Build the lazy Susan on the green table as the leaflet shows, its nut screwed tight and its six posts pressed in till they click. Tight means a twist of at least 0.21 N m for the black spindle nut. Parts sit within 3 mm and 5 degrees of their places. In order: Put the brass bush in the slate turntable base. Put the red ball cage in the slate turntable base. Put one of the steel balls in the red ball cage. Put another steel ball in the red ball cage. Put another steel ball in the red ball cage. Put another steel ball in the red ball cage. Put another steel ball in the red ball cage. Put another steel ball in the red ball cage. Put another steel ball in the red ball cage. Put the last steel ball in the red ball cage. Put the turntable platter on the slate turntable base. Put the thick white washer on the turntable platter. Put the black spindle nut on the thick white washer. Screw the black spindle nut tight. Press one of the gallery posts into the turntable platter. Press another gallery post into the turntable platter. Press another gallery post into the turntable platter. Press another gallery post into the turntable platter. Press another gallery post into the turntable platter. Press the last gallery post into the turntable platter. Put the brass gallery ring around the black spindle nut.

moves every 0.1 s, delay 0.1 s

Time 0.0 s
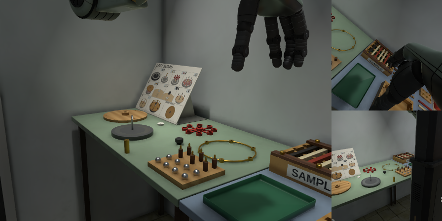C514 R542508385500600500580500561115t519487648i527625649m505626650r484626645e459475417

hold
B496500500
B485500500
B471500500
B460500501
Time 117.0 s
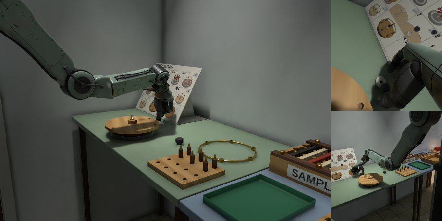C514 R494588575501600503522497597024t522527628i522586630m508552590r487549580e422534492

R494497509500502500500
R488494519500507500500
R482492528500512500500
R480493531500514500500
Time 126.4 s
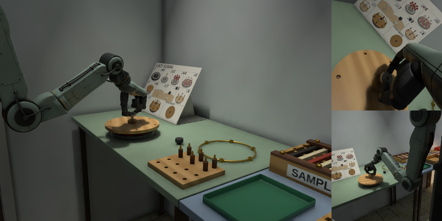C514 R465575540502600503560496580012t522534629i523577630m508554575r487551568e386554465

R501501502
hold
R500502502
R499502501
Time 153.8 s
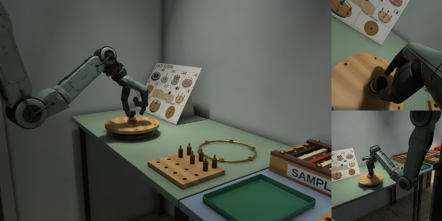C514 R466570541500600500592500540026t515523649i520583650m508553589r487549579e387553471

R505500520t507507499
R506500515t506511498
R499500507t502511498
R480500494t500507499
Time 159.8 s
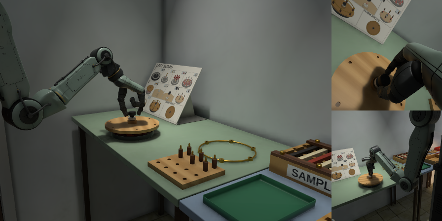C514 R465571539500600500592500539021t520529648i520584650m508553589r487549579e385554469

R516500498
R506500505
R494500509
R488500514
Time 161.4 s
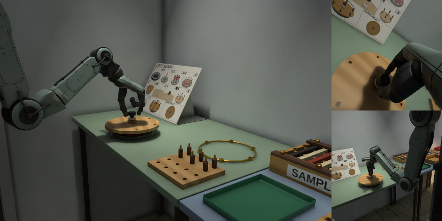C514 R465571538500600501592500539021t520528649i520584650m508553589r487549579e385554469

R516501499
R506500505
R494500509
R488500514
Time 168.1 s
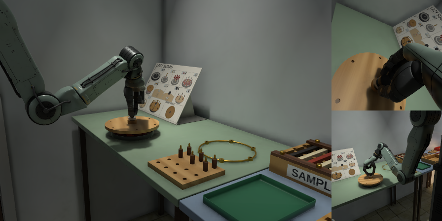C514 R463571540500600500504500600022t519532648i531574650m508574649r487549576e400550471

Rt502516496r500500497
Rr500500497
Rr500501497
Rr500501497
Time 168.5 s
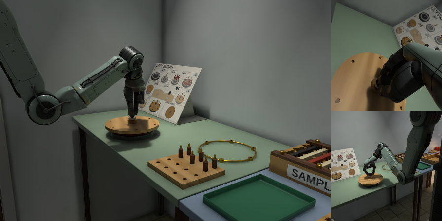C514 R463571541500600500504500600023t519532648i531574649m508574650r487549573e400550471

hold
Rr500501497
hold
hold
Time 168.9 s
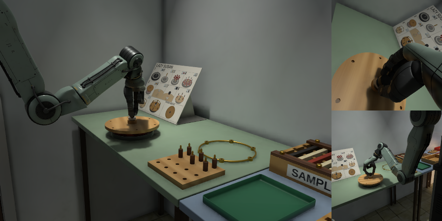C514 R463571541500600500504500600023t519532648i531574649m508574650r486550569e400550471

R500500500500504500500r500502499
R500500500500509500500
R500500500500513500500
R500500500500516500500
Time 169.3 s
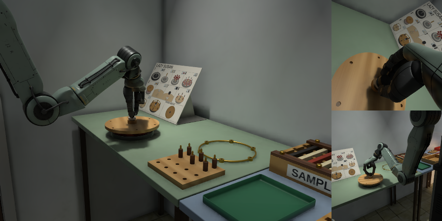C514 R464571541500600500513500599023t519532648i531574649m508574650r486552568e399551471

R500500500500517500500
R500500500500518500500
R500500500500518500500
R500500500500517499500t502518496
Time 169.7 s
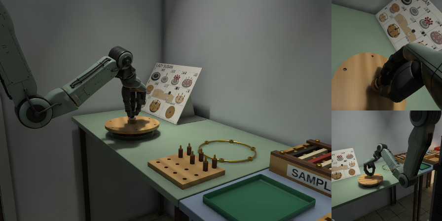C514 R464571540500600500539500592023t519532648i531574649m508574650r486552568e394553469

R500500500500517499500t502517496
R500500500500517500500t503518496i498492498
R500500500500517500500t503517496m500492497
R500500500500517500500
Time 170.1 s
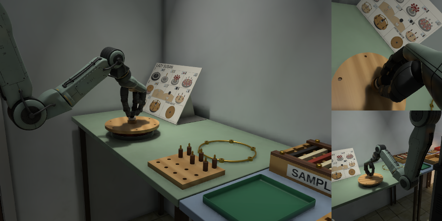C514 R464571540500600500564500577022t518532648i531574650m508574650r486552568e388554468

R500500500500517500500
R500500500500517500500
R500500500500515499500t505519495i498492497m500490496
R500500500500511499500t506522494i498490497m500489496
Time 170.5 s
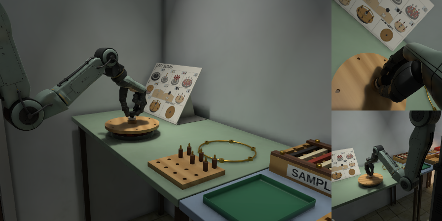C514 R464571540500600500581500559022t517532648i531573650m508574650r486552568e386554468

R500500500500506500500t507524493i498489496m499488495
hold
hold
R501500500500504500500
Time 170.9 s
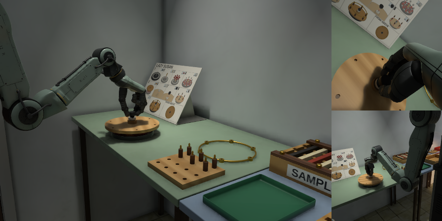C514 R464571540500600500584500555022t517533648i531573649m508574650r486552568e386554468

R501500500500509500500
R500500500500512500500
R500500500500515500500
R500500500500516500500t509524493
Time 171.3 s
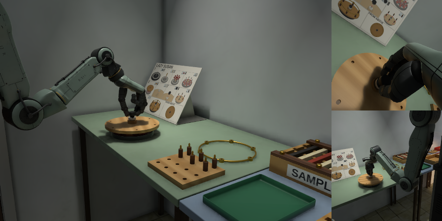C514 R464571540500600500590500543022t516533648i531573649m507574650r486552568e385554469

R500500500500515500500
R500500500500513500500
R500500500499511500500
hold
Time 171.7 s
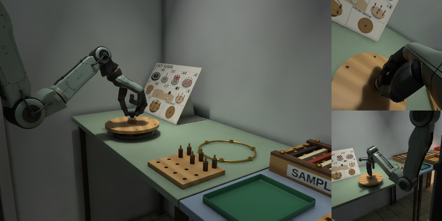C514 R464571540500600500597500523022t516533648i531573649m507574650r486552568e386554471

R500500500500502500500
hold
Rt511524493m500488495
Rt508518495i498492497m500491496
Rt503506499i499497499m500497499
Rt500499500i500501500m499500500
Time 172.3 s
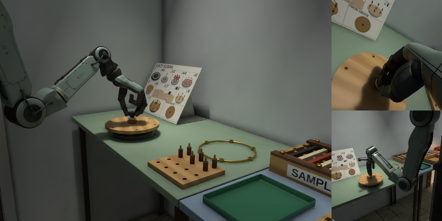C514 R464571540500600500598500520022t516533648i531573649m508574650r486552568e386554472

Rm500501500
Ri500501500
Rt501500500i500501500m500501500
Rt501497500i500503500m500503500
Rt502495500i500508500m500508500r500498503
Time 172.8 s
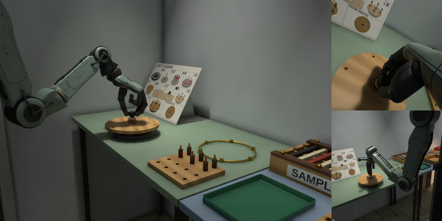C514 R464571540500600500598500519026t516530648i531576650m507576650r486552568e386554472

Rt502496500r500497507
Rt502500500r500497508
Rt502502500r500499507
Rm501500499r500499505
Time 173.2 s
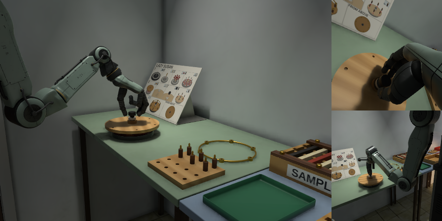C514 R464571540500600500598500519038t518526648i531583650m508584650r487549574e386554472

hold
Rm500499500r500500502
hold
R500499500500499500500
R500499500500492500500
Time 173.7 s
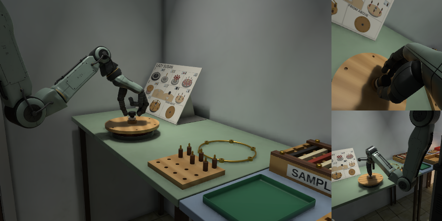C514 R464571540500600500598500520036t519528648i531583650m508583650r487549580e386554472

R500500500500483500500
R500501499500475500500
R500500500500471500500
R501499500500473500500t500501500
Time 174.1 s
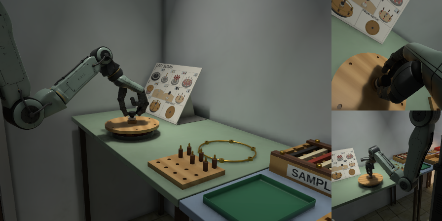C514 R464571540500600499588500547036t519528648i531583650m508583650r487549580e386554468

R500500500501479500500
R500500500501488500500
hold
hold
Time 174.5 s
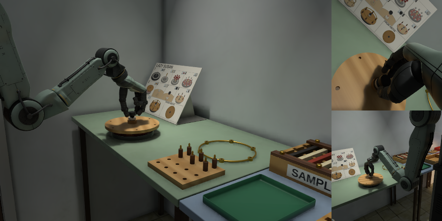C514 R464571540500600500573500568035t519529648i531583650m508583650r487549580e387554467

hold
Rt500502500i500497500m500497500
Rt500504500i500496500m500495500
R500499500i500496500m500495500
Rt500498500i500496500m500495500
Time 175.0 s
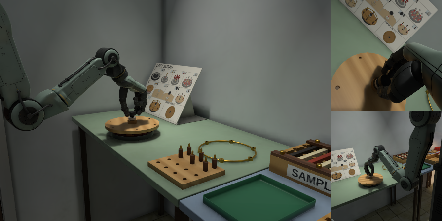C514 R464571540500600500573500568030t520531648i531580650m508579650r487549580e387554467

Ri500496500m500495500
Rt500498500i500496500m500495500
Ri500496500m500495500
Ri500496500m500500499
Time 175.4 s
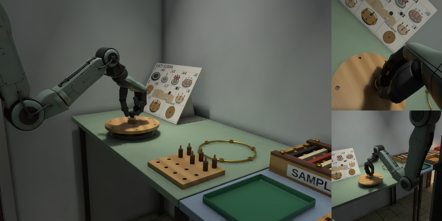C514 R464570540500600500573500568027t519528648i531575650m508574650r487549580e387554467

Ri499495500m500501499
Rt500506499i499498499m500496498
Rt501515497i499495497m500491497r500500497
Rt502523494i498490496m500488496r500500496
hold
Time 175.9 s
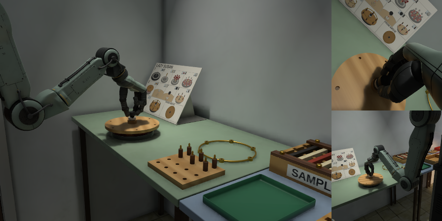C514 R464571540500600500573500568023t519531648i531573649m508573649r487549577e387554467

Rt502516496i498492498m499491497r500500497
R500501500r500500497
Rr500500497
Rt502519495i499491497m500490496r500501497
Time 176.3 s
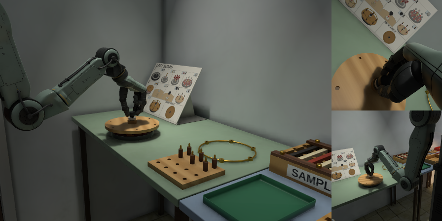C514 R464571540500600500573500569022t519531648i530573650m508573650r487549573e387554467

Rt502521494i499490496m500488495r500501497
Rt502523493i498489496m500487494r500501497
Rr500501497
hold
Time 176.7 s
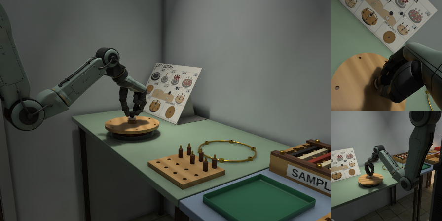C514 R464571540500600500573500568022t519532648i531573649m509573649r487550570e387554467

Rr500501498
hold
R499500500500503500500
R499500500500507500500
R500501500500512500500
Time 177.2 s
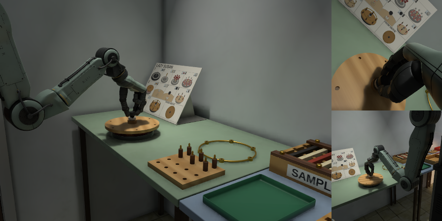C514 R464571540500600500574500567022t519532648i530573649m509573650r486551567e387554467

R500501500500516500500
R500500499500518500500
R500500499500518500500t506523494i499491497m498485494r500501500
R500501499500519500500
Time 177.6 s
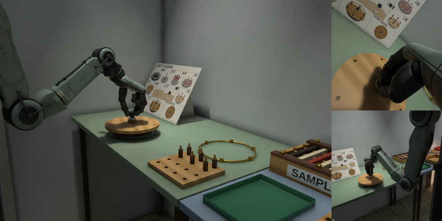C514 R464571541500600500587500550022t515532648i530572649m509574650r486551567e386554468

R500500498500519501500t510523494
R500500499499519501500
R500500499499519500500
R500500499500517500500t512522494m499484493
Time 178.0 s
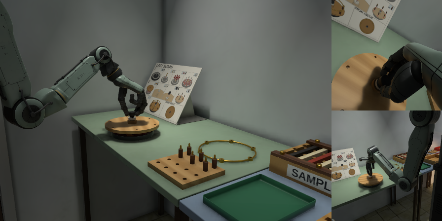C514 R464571541500600500597500524021t514533647i532572649m508574650r486552567e386554471

R500500499500514500500
R499500500499510500500t514523494i497490497
R499500501
hold
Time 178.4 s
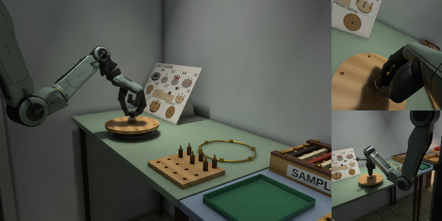C514 R464571540500600500600500503020t514533647i532573649m507572649r486552567e387553474

hold
Rt508511498i499494498m500493497
Rt500499500i500499500m500499500
Ri500501500m500501500
hold
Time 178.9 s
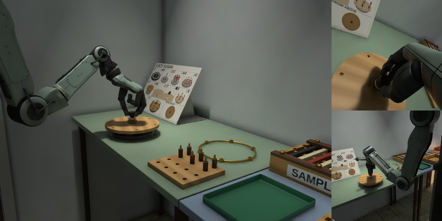C514 R464571540500600500600500503022t513532648i532573650m507573650r486552567e387553474

Rt501500500i499501500m500500499
Rt501499500i500501500m500500499
Rt501495500i500505500m500504500r500500501
Rt504494501i499509500m500510500r500498505
Rt505496501m501511500r500499506
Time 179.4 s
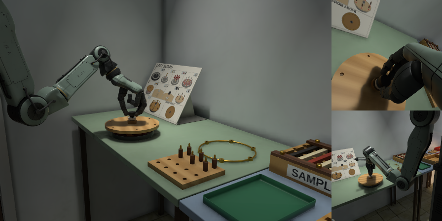C514 R464571540500600500600500502030t514529648i532578650m507577650r486552568e387553475

Rt504500501i499503500m501505500r500499506
Rt502503500m501500500r500499506
Rt501503500r500498505
Rt501502500r500498504
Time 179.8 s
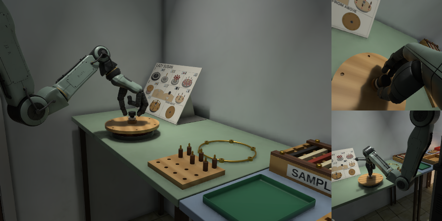C514 R464571540500600500600500502037t518527649i531583650m508584650r487550575e387553475

Rr500499502
hold
R500497500t501496500i500504500m500504500
R500492500t500492500i500508500m500507500
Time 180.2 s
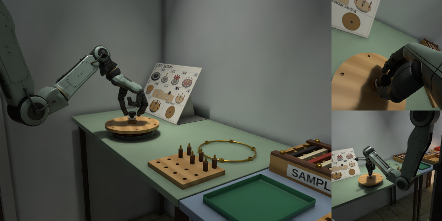C514 R464570540500600500600500502037t519528649i531584650m508584650r487548579e387553475

R500487500t500490500i500510500m500510500
R500486500t500491500i500509500m500509500
R500490500
R500495500
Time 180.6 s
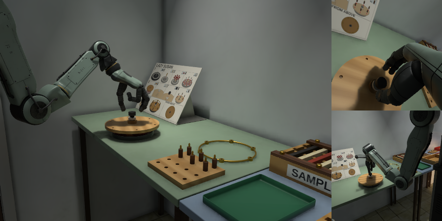C514 R464565540500600500600500502059t519517649i531595650m508595650r487548579e388552477

hold
Rt500499500
hold
Rt500499500i500502500m500499500
Rt500493501i498509502m499488496
Rt500483501i494516501m498466475
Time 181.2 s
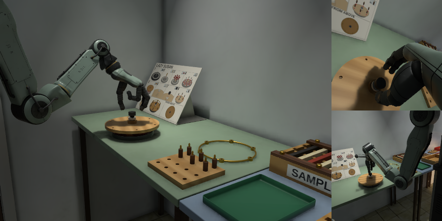C514 R464565540500600500600500502061t519516649i531597650m508595649r487548579e389552477

Rt500478500i493522499m499460453
Rt500479498i493519497m501474450
Ri494511497m501491472
Rm501497491
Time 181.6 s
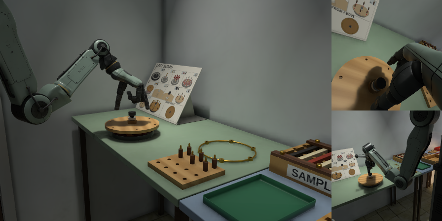C514 R464565540500600500600500502079t519490648i522623649m507553597r487548579e389552477

Rm501500495
Ri500501500
Rm500501497
R502500497t500507501i500490502
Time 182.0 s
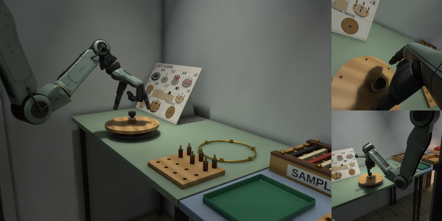C514 R464565540500600500600500502083t519487648i519626648m508553590r487548579e389552477

R506501492t500510501i500486502
R512501482t500512501
R519501470500501500500t500511500i500493500
R525502461500502499500t500511500i500492500
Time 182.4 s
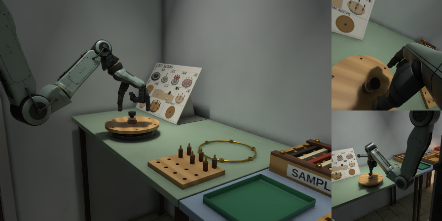C514 R467565534500600500600500502064t519499649i520612650m508553590r487548579e389552475

R529503456500502499500t500511500i500490500
R530503455500502499500t500511500i500490500
R530502455500503498500t500510500i500490500
R529503454500503498500t500509500i500490500
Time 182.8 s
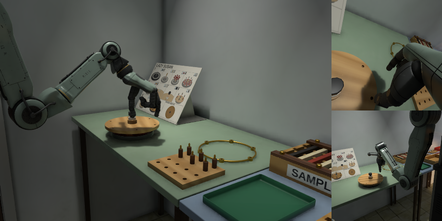C514 R480566515501600500600499499044t519513649i520599650m508553590r487548579e389553468

R529503454500502498500t500509500i500489500
R529502454499502497500t500509500i500495500
R529502455499503497500t500503500i500495500
R530503455499503498500t500503500i500496500
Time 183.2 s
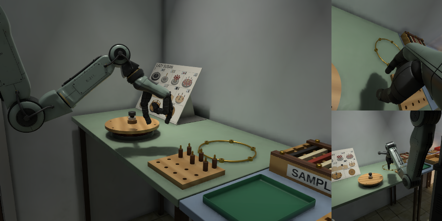C514 R495568492504600500600496495027t519524649i520589650m508552590r487548579e392554462

R530503455t500499500i500498500
R529505456500502498500t501508498i501491498m500500499r500500499
R527508459500502498500t500501500i500498500m499500500r500500501
R521512468t500502500i500497500m500500501
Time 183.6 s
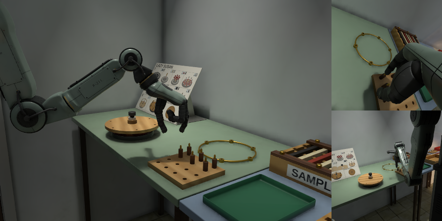C514 R506570474505600500600495493020t520528648i520582649m508552589r487548579e396553459

R512514481499501499500t501509499i501492499m500500498r500500498
R505511493t500501500i499501500m501500500r500501500
R501505499t500498500m500500501r500500501
R500501500t499495501r500500501
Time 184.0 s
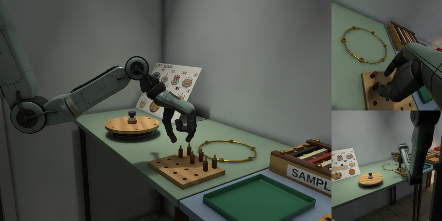C514 R511575467506600500600494492016t520531648i520581650m508552589r487549579e398552457

hold
Ri500501500
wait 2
R500508500t500504500i500497500
R499516500t500506500i500495500
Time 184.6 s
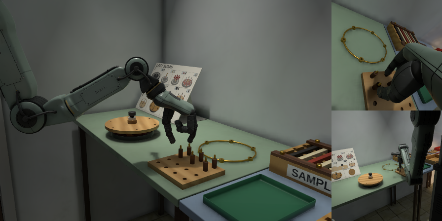C514 R511575467506600499599494492021t519528649i520584650m508552590r487548580e397553457

R499520500t500506500i500495500
R500519501t500505500i501495500
R500514500t500505500i501495500
R500507500t500504500i501495500
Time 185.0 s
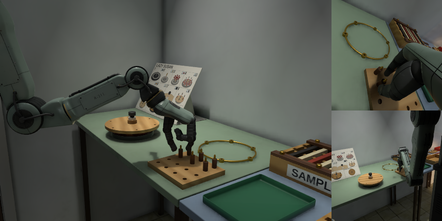C514 R511582467506600499599494492012t520534649i520579650m508552590r487548580e395553457

R500503500t500505500i500495500
Rt500505500i500495500
Rt500505500i500495500
Rt500502500i501495500
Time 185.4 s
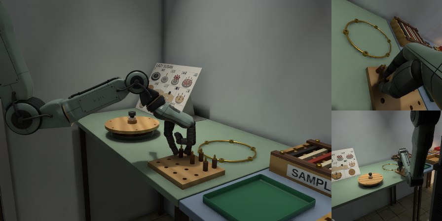C514 R511585467506600499599494492003t520540649i521572650m508552590r487548580e395553457

Rt500504499i501496499m500500499
Rt500509497i501492497m500500497r500500497
Rt501514495i501489495m500499496r500500496
Ri502488496m500500496
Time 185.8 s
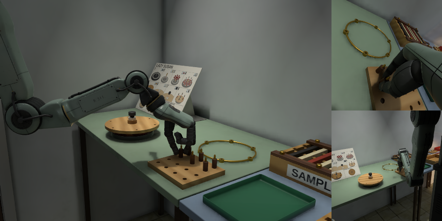C514 R511584467506600499599494492001t519541649i522571650m508552589r487548579e395553457

R500499500t502513496i502488496m500500496r500500497
R500493500m500500496r500500497
R500486502m500500496r500500497
R498482511m500500496r500501497
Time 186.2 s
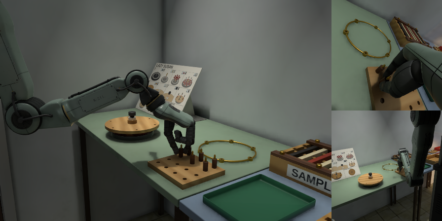C514 R511583467506600499599494492000t519542648i522570650m508552584r487549574e395553457

R495480522500499500500m500500496r500501497
R493483536500497500500
R492489546500495500500t503513496m500501497r500501497
R490493550500492501500
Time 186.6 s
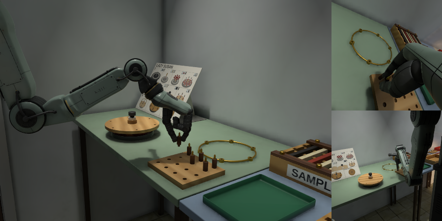C514 R508575479507600500600493495000t519542648i522570650m508552578r487550570e397553460

R490495550500490501500
R489495550500489500500m500501499r500502499
R488495550501488500500
R485495549501488500500
